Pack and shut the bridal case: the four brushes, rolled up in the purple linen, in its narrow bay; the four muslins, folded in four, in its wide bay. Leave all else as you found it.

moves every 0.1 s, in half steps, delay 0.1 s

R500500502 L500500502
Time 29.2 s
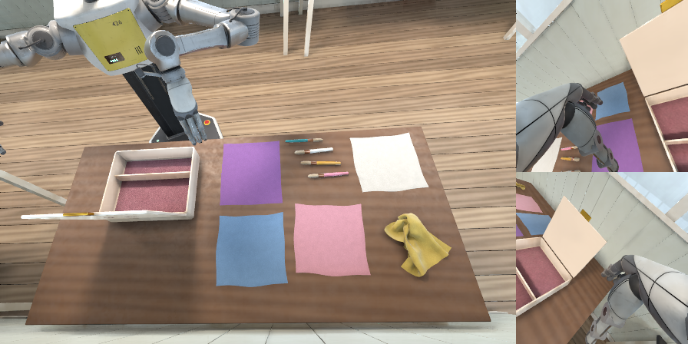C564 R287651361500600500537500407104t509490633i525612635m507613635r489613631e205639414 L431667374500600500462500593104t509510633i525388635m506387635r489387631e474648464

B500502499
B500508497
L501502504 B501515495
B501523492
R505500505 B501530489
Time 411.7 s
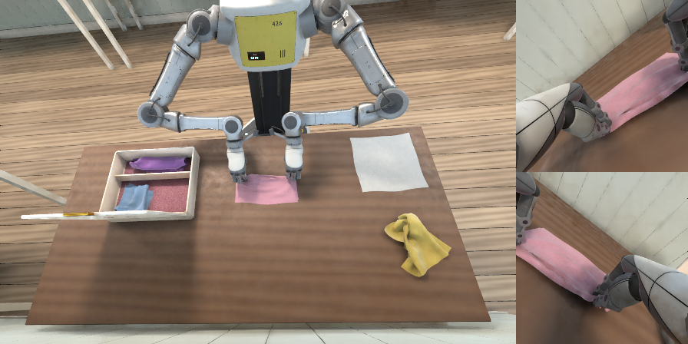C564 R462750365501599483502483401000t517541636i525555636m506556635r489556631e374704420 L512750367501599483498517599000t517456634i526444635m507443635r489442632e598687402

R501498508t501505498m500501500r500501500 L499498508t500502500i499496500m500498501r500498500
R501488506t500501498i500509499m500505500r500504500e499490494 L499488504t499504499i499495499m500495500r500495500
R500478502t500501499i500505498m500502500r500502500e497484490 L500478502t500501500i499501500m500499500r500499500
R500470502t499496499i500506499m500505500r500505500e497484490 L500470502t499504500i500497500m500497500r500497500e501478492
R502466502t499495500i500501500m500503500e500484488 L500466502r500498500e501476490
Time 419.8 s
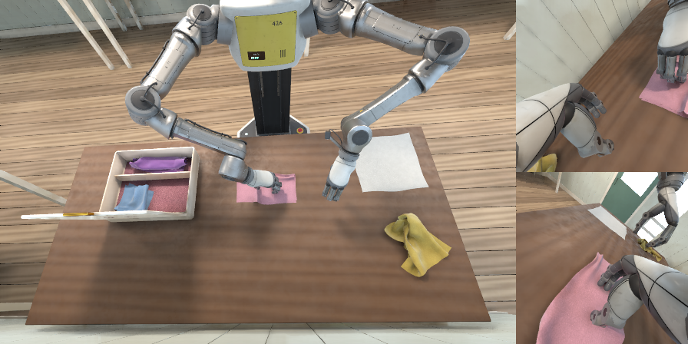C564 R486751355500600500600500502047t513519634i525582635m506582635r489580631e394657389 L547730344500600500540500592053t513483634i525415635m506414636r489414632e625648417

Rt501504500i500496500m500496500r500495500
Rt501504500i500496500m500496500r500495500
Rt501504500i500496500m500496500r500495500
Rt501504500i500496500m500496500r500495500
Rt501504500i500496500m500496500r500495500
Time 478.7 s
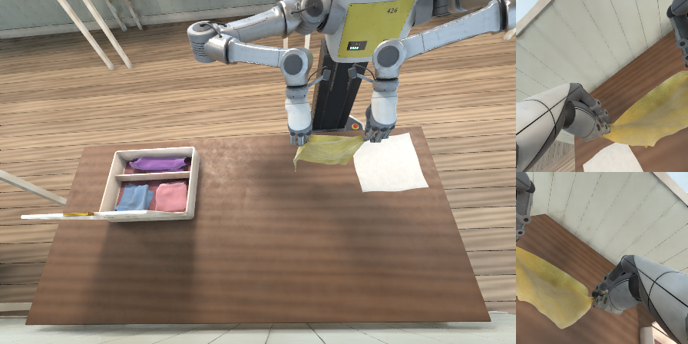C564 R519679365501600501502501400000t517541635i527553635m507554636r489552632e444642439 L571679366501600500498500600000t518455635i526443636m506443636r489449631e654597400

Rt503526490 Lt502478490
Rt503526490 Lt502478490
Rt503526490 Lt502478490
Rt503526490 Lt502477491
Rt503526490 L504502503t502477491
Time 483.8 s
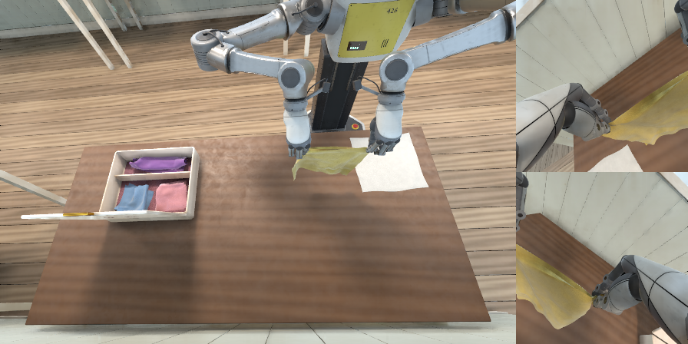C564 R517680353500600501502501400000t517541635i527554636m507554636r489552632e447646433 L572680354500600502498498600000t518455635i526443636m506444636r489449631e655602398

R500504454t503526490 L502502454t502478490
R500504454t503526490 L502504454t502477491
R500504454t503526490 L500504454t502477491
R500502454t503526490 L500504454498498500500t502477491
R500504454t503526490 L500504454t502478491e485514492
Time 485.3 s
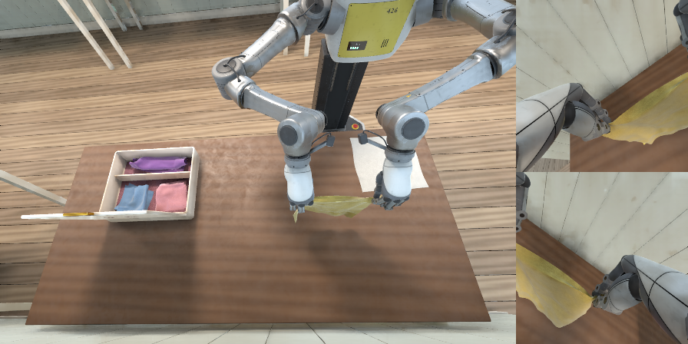C564 R516685314500600501502501400000t517541635i527554636m507554636r489552632e465655409 L570685315500600502497498600000t518455635i526443636m506443636r489449631e643618391

R502518458t503526490 L502518458t502477491
R501524464t503526490 L501524464t502477491e470528496
R501532480t503526490 L501532478t502477491
R500538498t503526490 L501538496496500499500t502478491
R501540518t503526490e486516514 L502540516t502478490
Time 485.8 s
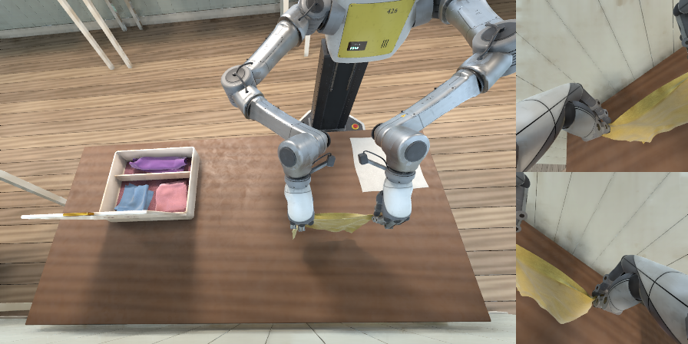C564 R516691303500600501502501400000t517541635i527554636m507554636r489552632e471658404 L570691305500600502497498600000t518455635i526443636m506443636r489449631e636626389

R502536533498500500500t503526490 L502536531t502478490
R501530538t503526490 L501532538t502478490
R498526542498502500500t503526490 L500528540498500500500t502477491
R500526542498500500500t503526490 L502526543t502477491
R500526544498500500500t503526490 L502526545498500500500t502477491
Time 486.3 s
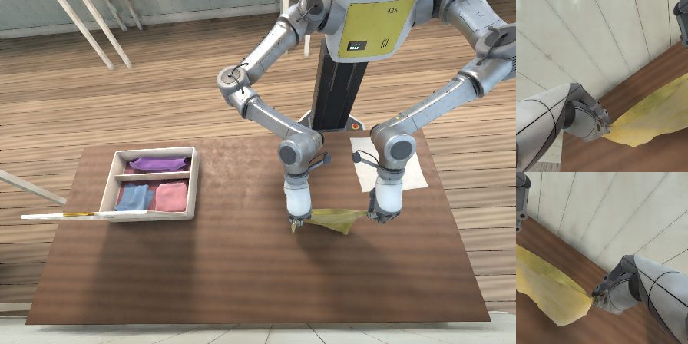C564 R516702312500600499502499400000t517541635i527554636m507554636r489552632e464664411 L570701313500600499497501600000t517456634i526443636m506444636r489449631e642627388

R500526544498500500500t503526490 L502526543t502478491
R500526542t503526490 L500528542498500500500t502478490e508502499
R500528540498500500500t503526490 L500530540t502478490e506504499
R500530540t503526490 L500530540498500502500t502478491e508504499
R500532540498500500500t503526490 L500530540t502477491e508506499
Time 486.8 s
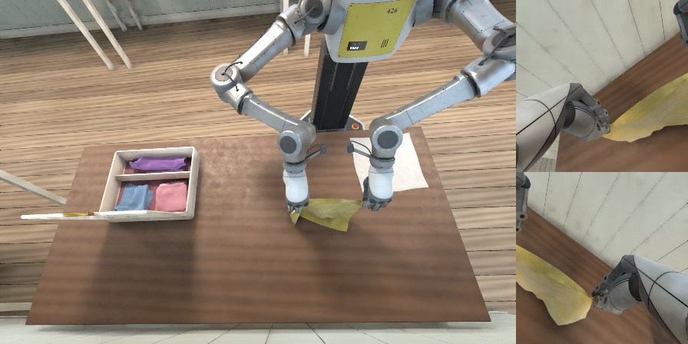C564 R515709323500600496502496400000t517541635i527554636m507554636r489552632e457668419 L569709324500600497497503600000t517456634i526443636m506444636r489449631e645628388

R500530540t503526490 L500530540498500500500t502477491e506514497
R501530538498500500500t503526490 L501532538498500500500t502477491e505516497
R501532538498498500500t503526490 L501532538498500500500t502478490
R501534538498498500500t503526490 L503534539498500500500t502478490
R501532538496500499500t503526490 L501534538496500499500t502478490
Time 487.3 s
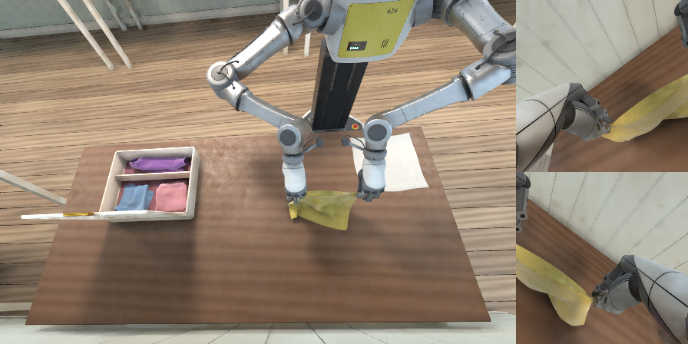C564 R515716332500600495502494400000t517541635i527554636m507554636r489552632e453671426 L569717333500600494497506600000t518455635i526442636m506443636r489449631e646630388

R501534538t503526490 L501534538t502478491
R499534536498500502500t503526490 L501534538498500500500t502477491
R501534536496500501500t503526490 L501534536496502499500t502477491e496516497
R501534536496500499500t503526490 L501534536496500499500t502477491
R499534536496500499500t503526490 L499536536496500499500t502478491
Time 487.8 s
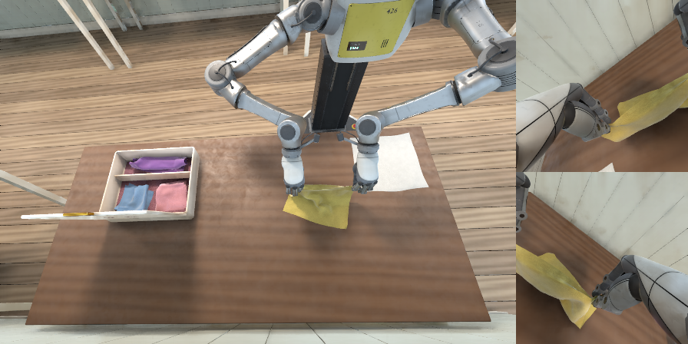C564 R515726343500600491502491400000t517541635i527554636m507554636r489552632e449677435 L569727344500600490498510599000t518455635i526443636m506444636r489449631e646637386

R499536536496500499500t503526490e490514527 L499536536496500499500t502478490
R501536536496500499500t503526490 L501536535496500501500t502478490
R501534536t503526490 L501536536t502478490
R501534536498500500500t503526490 L501536538496500499500t502477491
R501534536496500499500t503526490 L501534536t502477491e484522500
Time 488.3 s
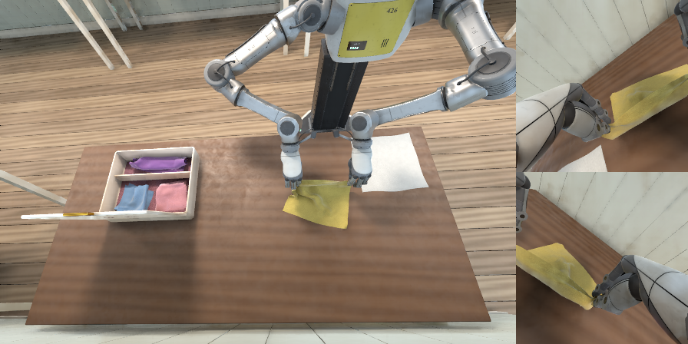C564 R515735351500599487502487401000t517541635i527554636m507554636r489552632e447681441 L569735352500599487497513599000t517456634i526443636m506444636r489449631e645643386

R501536536t503526490 L501536536498500500500t502477491
R501534536496500501500t503526490 L501534536496500499500t502478491
R501532536t503526490 L501534536t502478490
R499532534498500500500t503526490 L501532535498500500500t502478490
R500528528t503526490 L500526530t502478491
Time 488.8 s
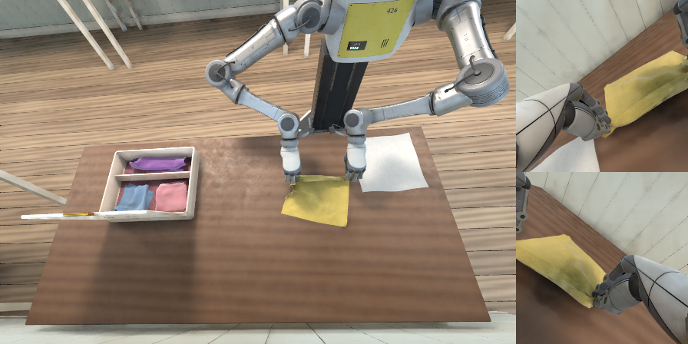C564 R515745362500599484502484401000t517541635i527554636m507554636r489552632e445688451 L568745363500599484497516599000t518456634i526443636m506444636r489449631e641652386

R501522524498500500500t503526490 L501522524498500500500t502477491
R502514516t503526490 L502514514t502477491e492508501
R501508510t503526490 L503510510t502477491
Rt503526490 Lt502478490
Rt503526490 Lt502478490
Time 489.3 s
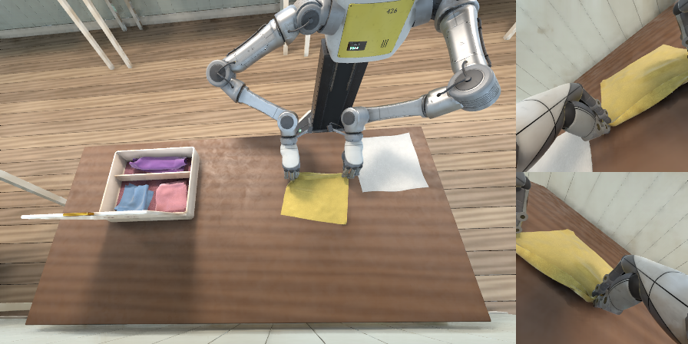C564 R515749366500599483502483401000t517541635i527554636m507554636r489552632e445691455 L568750367500598483497517598000t518455635i526442636m506443636r489449631e639655386

Rt503526490 Lt502478490
Rt503526490 Lt502477491
Rt503525490 Lt502478491i496513495
R501500504t502518494i496492497m499496497r500503500 L501500504t501485494i497509496m500504497r500497501
R501500508t501511497i497498499m499499498 L501500506t500495498i498504499m500501499r500495501
R501500508t500501499i498505500m500505499r500508500 L501500508t499504500i499497500m500495500r500492500
R501500508t501504499m500502499r500503500 L501500508t500502500i499499500m500498500r500495500
R501500508t500502499i500506499m501505500r500505500 L501500508t499505500i500496499m500495500r500493500
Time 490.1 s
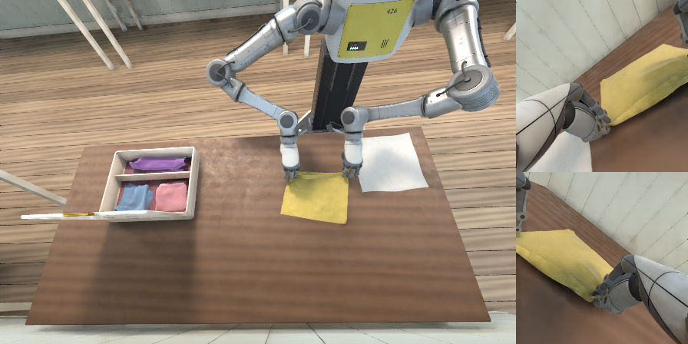C564 R515749367500599483502483401000t517540635i525556636m506557635r489557631e445690455 L568749368500598483497517598000t517457634i525441636m506441635r489443631e639655386

R501500508t501504499i500505498m500502500r500501500e498492500 L501500508t500502500i500499500m500499500r500497500
R501500508t500500499i500509497m500505500r500505500 L503500508t499504500i500496500m500496500r500495500
R501498508t500501499i501506499m500501500r500501500 L503498508t500501500i500498500m500499500r500498500
R503492510502500500500t499496500i500504501m500503500r500504500 L501492510502500500500t499504500i500495500m500495500r500495500
R502484512506498501500t499495500i500500501m500502500r500504500 L500484512506500501500t500501500i500499500m500499500r500499500
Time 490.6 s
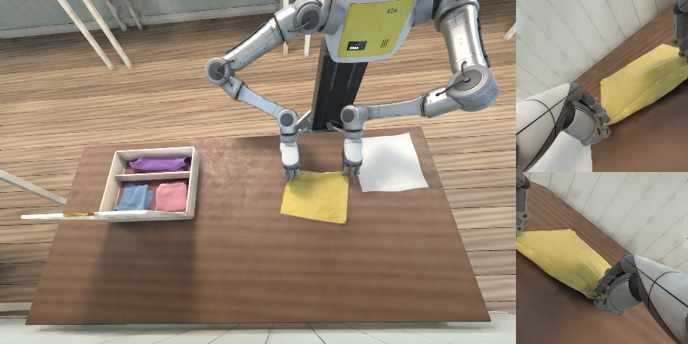C564 R514749369500599483502483401005t517542634i525565634m507562635r489561631e444689456 L568749370500599483497517598008t517462634i525437635m506437635r489436631e639655386

R502476514508498501500t499492500i500502501m500506500r500507500 L502476514510500501500t499504500i500496500m500496500r500496500
R502470514510500501500t499497500i500499500m500502500r500503500 L502470514510502501500t500501500i500499500m500499500r500499500e510468497
R502466512512500502500t499495500i500503500m500504500r500504500 L500468512510502499500t499504500i500495500m500496500r500496500e508462499
R501466510512500500500t500498500i500501500m500502500r500501500e497478490 L501468510512500500500t500501500i500499500m500499500r500499500e510466499
R501466508510500499500t499495500i500505500m500505500r500505500e494462485 L501466510512500500500t499504500i500496500m500496500r500496500
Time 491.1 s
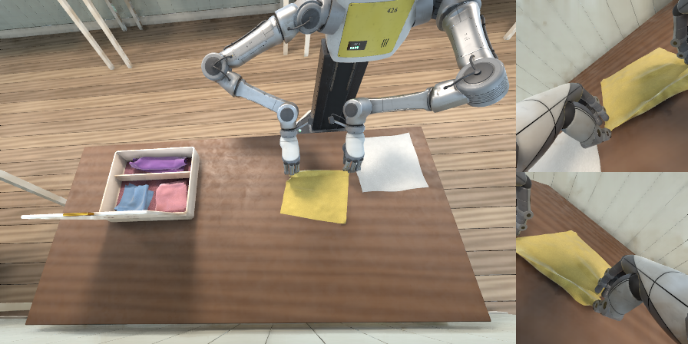C564 R514741373500600492502492400016t516534634i525566635m507567635r489568631e442681454 L568741374500600492498508600017t516466634i525433636m506433635r489432631e642647386

R501466508510500501500t500498500i500502500m500502500r500501500 L503466508510500499500t500501500i500499500m500499500r500499500
R501470506508500501500t499496500i500505500m500504500r500504500 L501470504508500501500t499504500i500496500m500496500r500496500
R501478506508500501500t499494500i500507500m500506500r500506500 L501480504506500501500t499507500i500494500m500494500r500494500
R502488502504500501500t498491500i500509500m500509500r500510500 L501490504t498510500i500491500m500490500r500491500
Rt498489500i500510500m500511500r500511500 L502498502t498511500i500489500m500489500r500489500
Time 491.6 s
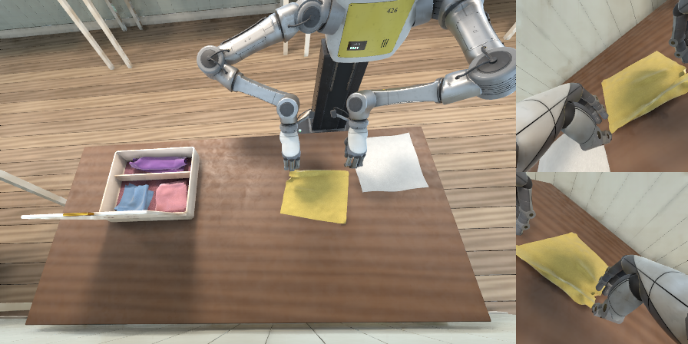C564 R514733374500600500502500400030t515528634i525574635m507574635r489574632e441673451 L568734375500600500498500600029t515472635i525427636m506427635r489426631e645641386

R502500502i500507500
hold
hold
R502502500t500501500m500499500 L500500500t500499500i500501500m500501500r500502500
R502502498t500502500i500499500m500498500r500498500 L501502496i500502500
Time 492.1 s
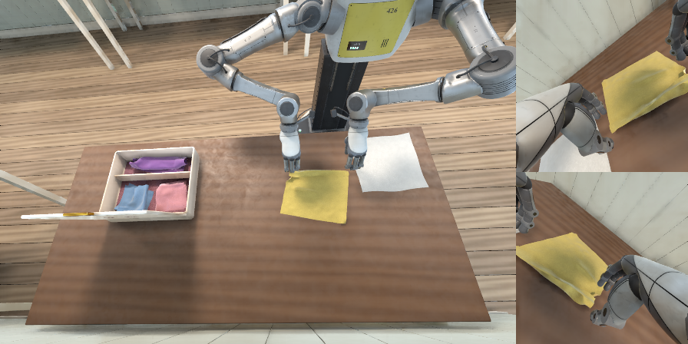C564 R514733374500600500502500400048t513519634i525582635m507583635r489583632e441673451 L568734375500600500498500600048t513481635i525417636m506417635r489417631e645641386

R501502494500502500500t501506500i500498500m500499500 L499502492
R501502490t500502500i500499500m500499500 L499504490500502500500t501497500i500502500m500502500r500502500
R502504486500502500500r500497500 L498504488m500501500r500502500
R502506484500504500500t500505499i500497500m500497500r500495500 L496504483500504500500t501492498i500504499m500502499r500505500
R502506484t500501500i500499500m500499500r500498500 L497504479t501497500i500503500m500503500r500503500
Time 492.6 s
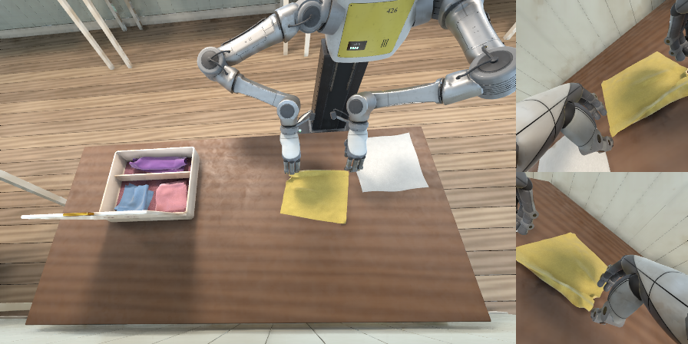C564 R514734371500600500501500400043t514522634i525581635m507581635r489580632e442675448 L567734372500600500499500600042t514478634i525420636m506420635r489420631e645642386

R500504484500502500500t501504500i500496500m500496500r500497500 L497506479500504500500t500498500i500501500m500501500r500504500
R502504482498504500500t500503500i500496500m500495500r500496500 L497506479t500494499i500503500m500502500r500503500e500498500
R502506482498504500500i500496500r500495500 L497506481500502500500t500499500i500502500m500502500r500503500
R500508484t501504500i500496500m500495500r500495500 L497506481500502500500t500497500i500505500m500505500r500504500
R500508484500502500500i500496500m500495500r500496500 L497506481500504502500t500499501i500504500r500505500
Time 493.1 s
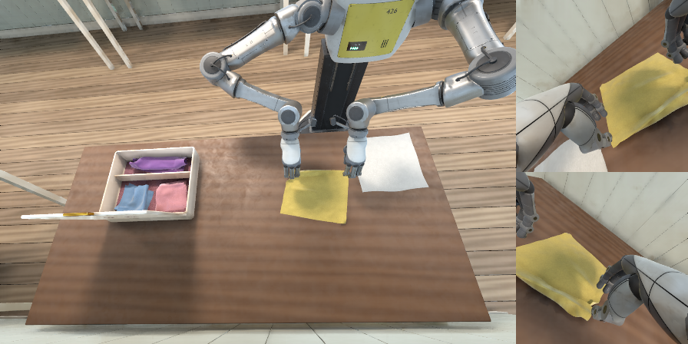C564 R514736366500600500497500400032t515527634i525576635m507575635r489574632e444677445 L566736366500600500502500600032t515472634i525425635m506423635r489426631e644642386

R502508484500504500500t500503500i500496500m500495500r500496500 L499508482t500497500i500505500m500505500
R502510484t500503500i500496500m500495500r500496500 L498510484t501496500i500505500m500505500r500504500
R502512486t501503500i500496500m500495500r500496500 L498512486500502500500t501496500i500504500m500505500r500504500
R502512488t501503500i500496500m500495500r500496500 L498514488i500505500m500505500r500505500
R503514490t501504500i500496500m500496500r500496500 L500516488t501497500i500505500m500505500r500504500
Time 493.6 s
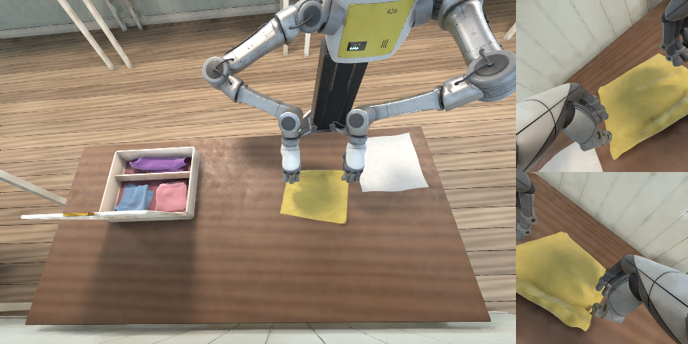C564 R514739362500600500496500400020t515532634i525569635m507567635r489567632e446680443 L565738361500600501505499600020t516467634i525432635m506431635r489433631e644645386

R501518490i500496500m500496500r500496500 L500518488t501496500i500505500m500505500r500504500
R501522490t501504500i500496500m500496500r500496500 L499522490i500505500m500505500r500503500e494512499
R501526492t501503500i500495500m500496500r500496500 L499526494t501496500i500505500m500505500r500504500
R501528496t501504500i500495500m500495500r500494500 L501528496t501496500i500505500m500505500r500506500
R502530498i500495500m500495500r500494500 L502530498i500505500m500505500
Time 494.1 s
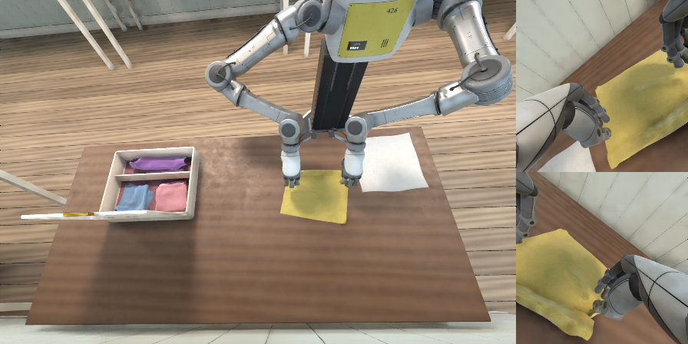C564 R514744359500600500496500400009t516537634i525563635m507561635r489561632e448685442 L564744358500600501505499600007t516462634i525439636m506439635r489439632e643650386

R504526501t501503500i500495500m500495500r500495500 L502526500t501496500i500505500m500505500r500505500
R502520502t501503501i500495500 L502522502t501496500m500504500
R500514502t501503501i500496500 L500514502
R502510502t501504500i500497500 L500508502t501496501
Rm500499499 Lt500498499i500502499
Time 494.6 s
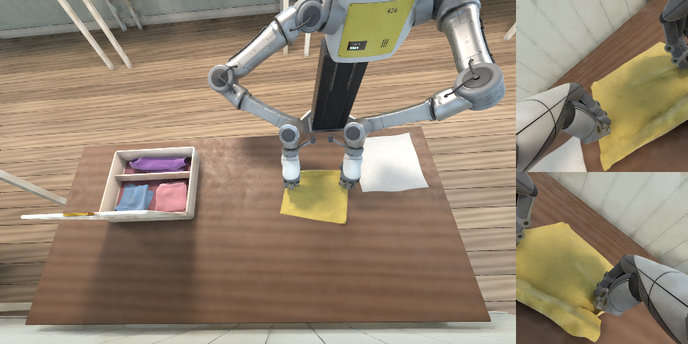C564 R514750358500600500496500400000t517542635i525556636m507555636r489555632e449688442 L564750358500600501505499600000t517457634i525444636m506445635r489445632e642654386

Rt501509497i499495498m500497499 Lt501491497i499506498m500503499
Rt502516494i498491496m500495498 Lt501486495i498508497m500504498
Rt502516494i498491496 Lt501491497i499506498m500503499
Rt500506498i499496498m500499499 Lt500497499i499503499m500501500
Rt500502500i499498500m499500500 L502502502t500498499
R502502502t500501500 L502504502i499502499
R502504502t500502499i499498499 L502504502m500500499
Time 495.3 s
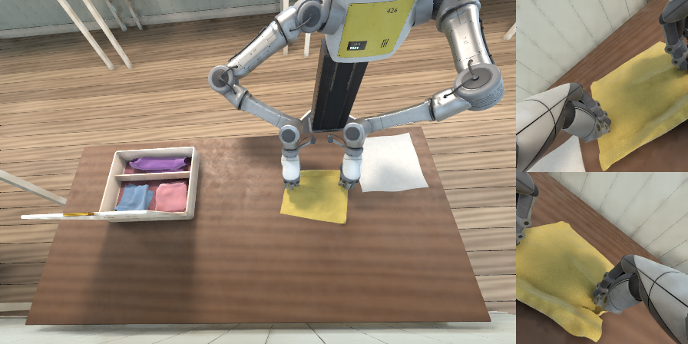C564 R515750358500600500496500400000t518545634i525555636m506554635r489555632e449688442 L564750358500600501505499600000t518456634i525445636m506446635r489445632e642655386

R502504500 L502504502
R500504500 L502504502
R500504502 L502504500
Rt502508497i500498499m500497499r500496500 Lt501490497i498510497m500504499r500504500
R502502502t503516494i499493497m500495498 L502502502t502482493i497513495m500506498
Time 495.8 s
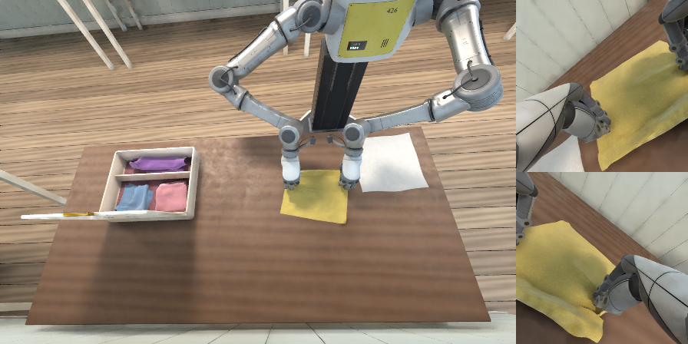C564 R514751358500600500496500400000t517543634i524553635m506553635r489555632e449689443 L564751357500600500505500600000t518455634i525445636m506446635r489445632e642655386

Rt502523491i497489495m500493497 Lt502480491i497514494m500507497
Rt502522491 Lt502480491
Rt502522492i497491496 Lt502481492
Rt502522491i498490495 Lt502482493
R501502504t502517493i499492496m500498498r500501500 L501502504t501485494i496510496m499503498r500499500
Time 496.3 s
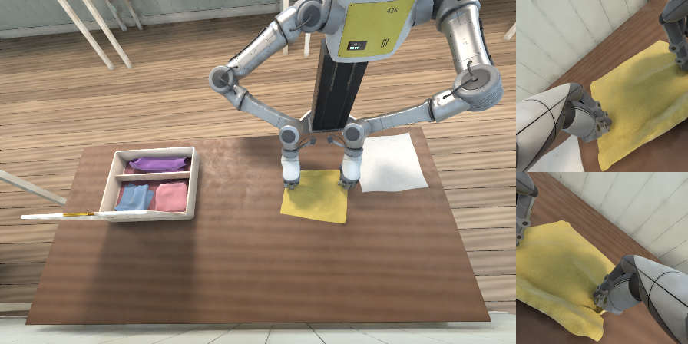C564 R515751358500600500496500400000t518545634i524554636m506550634r489551632e449689443 L564751358500600500505500600000t518453633i526447635m507448634r489449632e642655386

R501502506t501509497i499495498m500501500r500503500 L501504506t500492497i498505498m499500499r500497500
R501502508t499498500i500504500m500507500r500508500 L501504508t499503500i499496500m500494500r500492500
R503502508t499496501m500504501r500505500 L503504508t499504501m500496501r500495500
R503502508t499495501i500505500m500506501r500506500 L503504508t499505501i500493500m500494501r500494500
R501502508t500498501i500503500m500503501r500502500 L503504508t500502501i499496500m500498501r500498500
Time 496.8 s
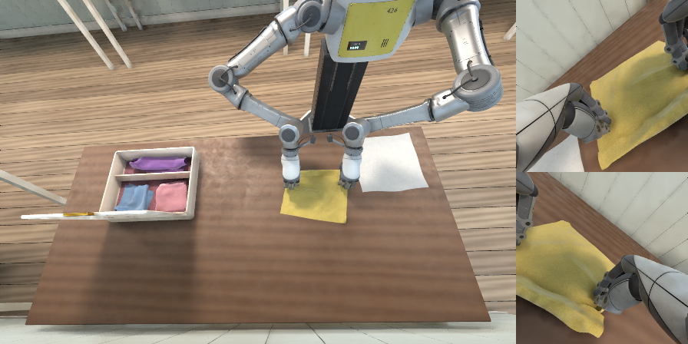C564 R515751360500600500496500400000t517544634i525558635m506556635r489558632e449689443 L564751359500600500505500600000t517456634i525443635m507443635r489442632e643655386

R501502508t499495500i499506499m500506500r500504500 L501504508t499506501i499492500m500494501r500495500
R501502506t499497500i499504499m500503500r500501500 L501504508t499505501i499495500m500497501r500499500
R501502506t499493500i500505500m500506500r500503500 L501504508t499508500i499493500m500493500r500496500
R503502508t499494501i500501501m500505501 L503502508t499506500i500496500m500495500r500499500
R503502508t498490501i501503501m500509501r500506500 L503502510t498510500i500494500m499492500r500496500
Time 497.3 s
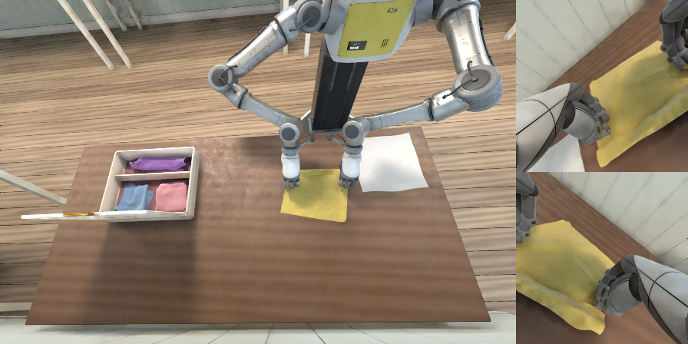C564 R515751361500600500496500400007t517540634i524564635m506562635r489562632e448689444 L564751360500600500505500600007t517459634i524436635m507438635r489438631e643656386

R501502508i500501501r500503500 L501504508t498509500i500495500m499493500r500497500
R501502508t498490500i500504500m500509500r500505500 L501504506t498510500i500492500m499491500r500494500
R501502508t499493500m500505500r500501500 L501502508t498510501i500492501m500491501r500495500
R501502508t499492499i500506499m500506499r500504500 L501504508t498510501i500489501m500489501r500493500
R501502508i500506500m500502500r500504500 L501504508t498509501i500491501m501491501r500494500
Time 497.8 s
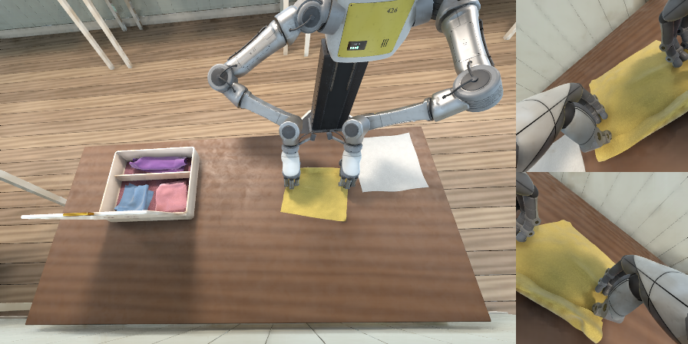C564 R515751363500600500496500400025t515529634i525568635m506572635r489567632e448689446 L564751362500600500505500600028t515471634i524428634m506427634r489431631e643656386

R501502508t499492499i500509500m500503500r500507500 L503504508t498511500i501488500m501489501r500493500
R501502506t499497500r500506500 L503504508
R501502506t500498501i500509500m500505501r500508500 L501504508t498511500i501489500m500490501r500494500
R501502508t500500501i500507500m500505501r500505500 L501504506t499505500i500492500m500491501r500494500
R501502508t499497501i501510500m500508501r500507500 L501504506t499508500i500490500m500488500r500492500
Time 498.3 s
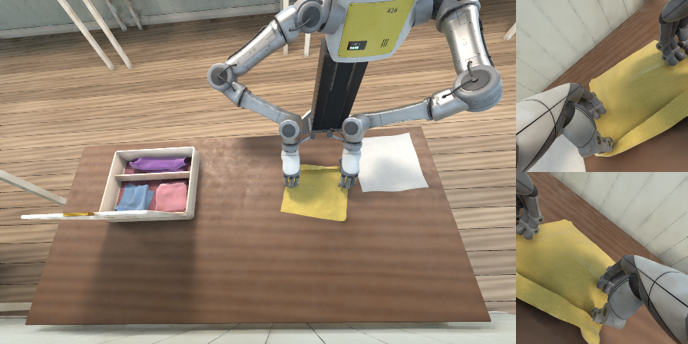C564 R515751365500600500496500400040t514523634i525579635m506577635r489577632e447689447 L564751364500600500505500600050t513481634i525414635m506417635r489421632e643656386

R501502506t500498500i501500500m500505500r500502500 L503504508i500496500
R503502506t499494500i500500501m500508500r500504500 L503504508i500500501m500489500r500493500
R503502508t499496500i500497500m500505500r500501500 L501502506i500503501m500491501
R501502508t499492500i499502500m500508500r500504500 L501502508t499508500i500500501m500489500r500493500
R501502508t499496500i500501500m500504500r500501500 L503504508i500501500m500494500r500497500
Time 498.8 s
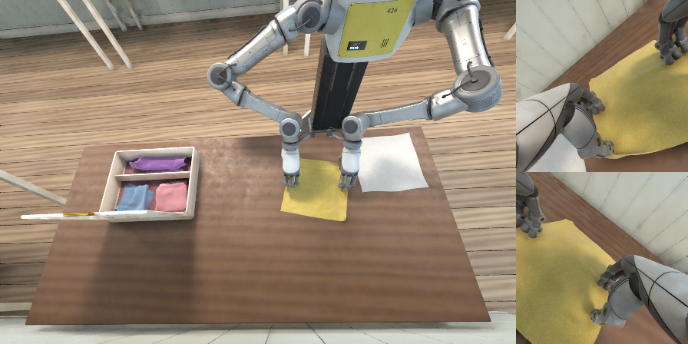C564 R515751366500600500496500400049t513519634i525583636m507586635r489582632e447689448 L564751365500600500505500600065t512487634i525408635m507404635r489411632e643656386

R501502508t499493500i500505500m500506500r500505500 L503504508t499508500i500497500m500494500r500495500
R501502508m500503501r500502500 L503504508t500503500r500496500
R503502508t499492499i500506499m500505500r500505500 L501502508t499504500i500494500m500495500r500493500
R503502506t499494499i500505500m500503500r500503500 L501504508t500501500m500498501r500496500
R503502506i500504500m500505500r500506500 L501504508t499504500i500493500m500496501r500494500
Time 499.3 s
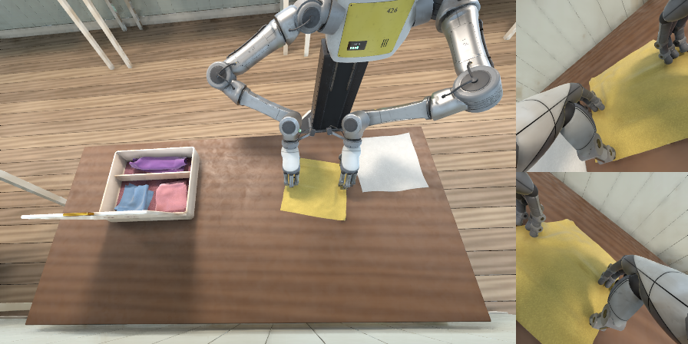C564 R515751368500600500496500400065t512510634i525589635m507593635r488588632e447689449 L564751367500600500505500600080t511495634i525402635m507396634r488403632e643657386

R503502508t500500501r500504500 L503504508t500502500m500499501r500498500
R501502508t500498500i500504500m500507500r500506500 L503504508t499505500i500496500m500498500r500495500
R501502506t500501500i500501500m500503500r500502500 L503504508i500500499
R501502506t500497500i500504500m500505500r500504500 L501504508t499506500i500498500m499498500r500494500
R501502508t500499500i500501500m500502500r500501500 L501504508t500502500i500499500m499501501r500498500
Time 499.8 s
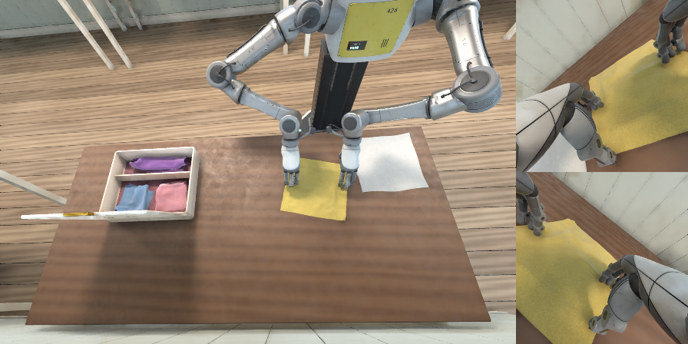C564 R515751370500600500496500400072t512508634i525594635m506599635r488594632e446688450 L565751369500600500505500600091t510501634i525397635m507391635r488397632e643657386

R503502508t499496500i500504500m500504500r500505500 L503504508t499504500i500496500m499499501r500495500
R503502508t500499500i500501500m500501501r500502500 L503504508m500502501r500498500
R501502508t499495500i500504500m500503501r500504500 L503504508t499505500i500495500m500499501r500495500
R501502506t499492500i500507500m500506500r500506500 L501504508t499505499i500498501m500497501r500494500
R501502506t498490500i500510500m500509500r500509500 L501504506i500497500
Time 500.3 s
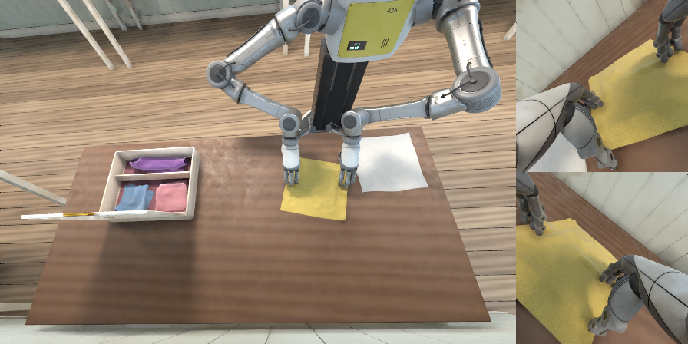C564 R515751371500600500496500400082t511504634i525598635m506604635r488599632e446688451 L565751370500600500505500600103t509507634i525390635m506387635r488391632e643657386

Rt498490500i500509501m500512500r500511500 L501506504i500498499
Rt499492499i500508499m500513499r500509499 Lm500501500
Rm500509499
Ri500503499 Lm501502500
R502500500m500498500 Li500495498
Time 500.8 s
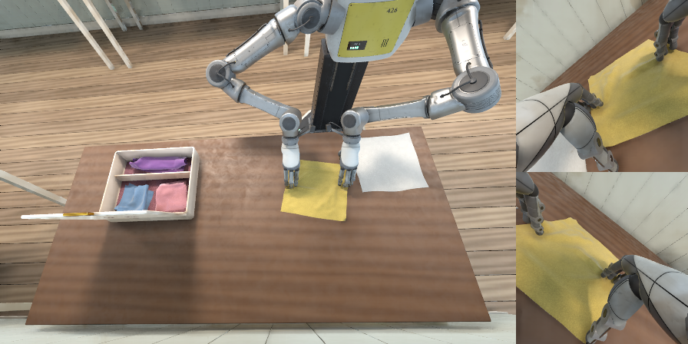C564 R515751372500600500496500400104t509491633i525611635m506619634r488612631e446688451 L565751371500600499505501600104t509510633i525392636m506385635r488387632e643658386

Rm500494501 Li500494498m501502501
Rm500494501 Lm501503501
Rm500496500 Li500494498
Rm500497500 Li500497499
Rm500497500 Li500499500m500504501
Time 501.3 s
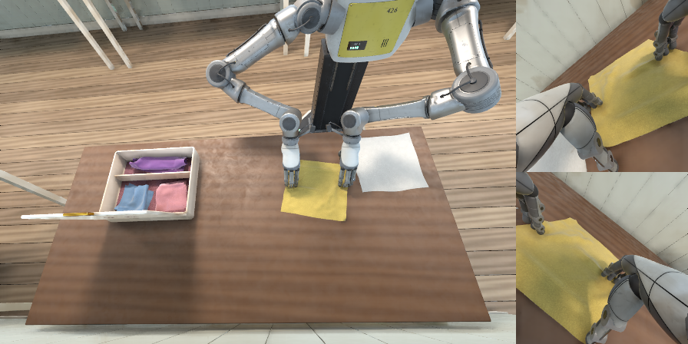C564 R515751372500600500496500400104t509490633i525612634m506614635r488613631e446688451 L565751371500600499505501600104t509510633i525387635m507385635r488387632e643658386

hold
Rm500498501
Lm500505501
hold
Rt500501501i500499501m500497501r500499500 L501504504i500501501m501506501r500501499
R502496502t500500501m500499500r501500500 L501500504i500501500
R502490502t500501501i499498501m500497501r500499500 L502492502t500498501i500502501m501507501r500502500
R502478500m500499500 L504480503
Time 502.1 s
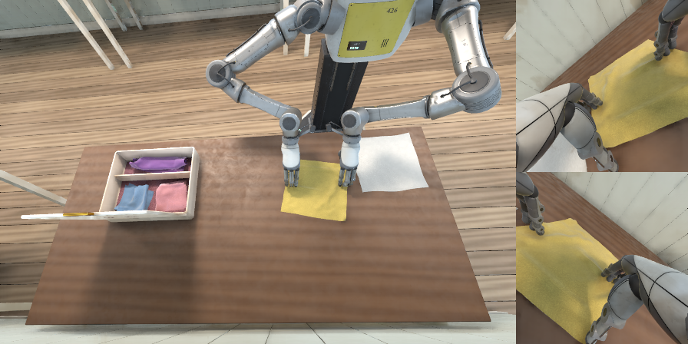C564 R515750372500600500496500400104t509490633i525612635m506611636r489612631e446688451 L565751371500600500505500600103t509510633i524391636m507391636r488388631e643657386

R506466501i500498500r500498500 L506466503t501496501m499501500r500502500
R520462505t500503500i500497500m500498499r500497500 L520462505i500502500m499500499r500503500
R535462507t500506501i500499500m500500499r500495500 L535462507500498500500t500495501i500501500r500505500e531462498
R548464505t500501500r500498500 L547464511t500500499r500501500
R554470505502498500500t500503500i500496500m500498500r500496500 L553468511500498500500t500498500i500502500m500503500r500503500
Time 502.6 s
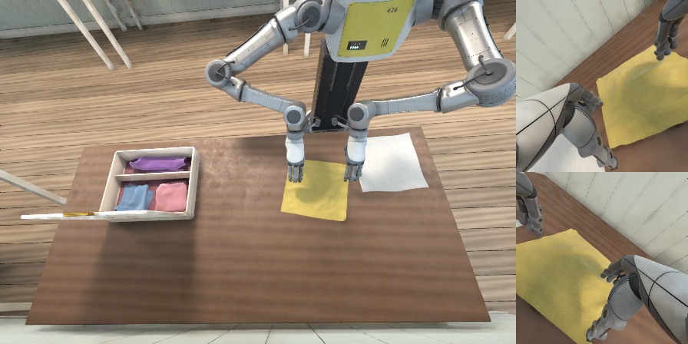C564 R522740372500600500496500400098t510495634i525609636m506609635r488607631e447686446 L571740372500600500504500600096t510504634i524391636m506393635r488393631e650648386

R559474508502496500500t501503500m500494500r500496500 L559474512502496500500t500497499i500505500m500504500r500504500
R561476509i500496500r500495500 L563478513t501495500m500505500r500505500e553472507
R565480509500498500500t501504500i500496500m500495500r500496500e538522447 L565482515502498498500i500504500m500504500r500505500
R567486509500496502500t501503500i500496500m500495500r500496500 L567486515500496498500t501496500i500504500m500504500r500504500
R569492512t501503500i500496500m500495500r500496501 L567492515t501496500m500504500r500504500
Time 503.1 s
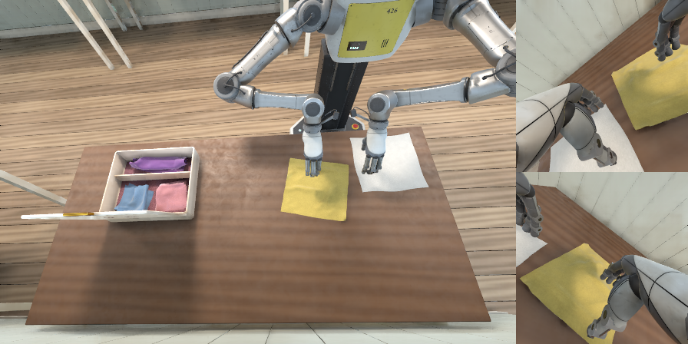C564 R539734374500600500498500400085t510501634i525601636m506602635r489601631e457692433 L588734376500600500501500600085t510499634i524398636m506399635r488399631e666642388

R569498512502496500500t501504500i500496500m500495500r500496501 L569500516502498500500t501495500i501504500m500504500r500504500
R569502512i500496500m500496500r500496500 L569502516502496498500i501504500m500504500r500504500e560490516
R569502512500496500500t501503500i500496500m500496500r500496500 L569504516t501496500m500504500r500504500e554494520
R569502514t501504500i500496500m500496500r500497500 L567504515500498500500i500504500m500504500r500503500e561496523
R569502514500496500500i500496500m500496500r500496500 L569504516502496500500t501496500i500504500m500504500r500504500e563498527
